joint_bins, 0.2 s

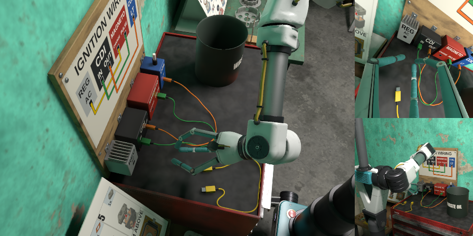R joints 106 -5 -122 103 -132 79 35, 579 102 93, 81 -5 -59, -5 -100 1, 23, tips 0 -35 200, 8 5 200, -8 5 200. Torso joints 488. Camera 457 484 857, 17 -53 -83, -96 -29 -1

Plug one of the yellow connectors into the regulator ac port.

134 131 132 150 127 120 124 33 128 128 128 128 128 128 128 128 128 128
